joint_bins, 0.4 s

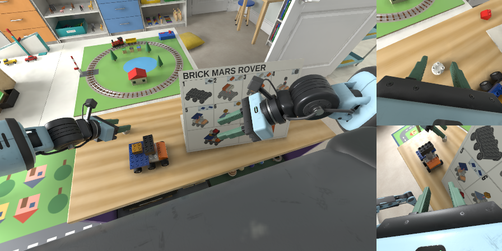R joints 90 81 -75 141 -94 39 -9, 379 -188 186, 30 67 -68, 91 -42 -1, 41. L joints 110 42 -115 98 -131 20 41, 593 130 50, 51 -51 -70, -71 -71 0, 53. Torso joints 411. Base. Camera 180 -21 546, 54 -17 -82, -30 -95 0

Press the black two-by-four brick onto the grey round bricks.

128 128 128 128 128 128 128 96 129 130 132 135 125 137 131 93 128 128 128 128
